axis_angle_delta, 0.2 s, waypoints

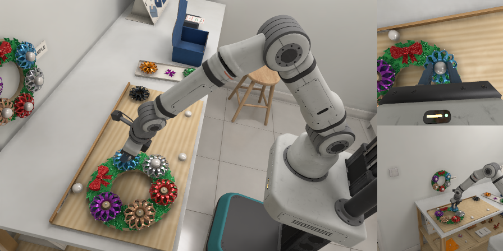R 660 216 872, 36 3 -93, 7 -100 0, 34. Camera 398 684 1591, 11 -69 -72, -94 -30 14

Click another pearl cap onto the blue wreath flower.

position: 0.0 0.0 0.1; rotation: -0.48 0.86 -0.19 0.2; gripper: 4.4
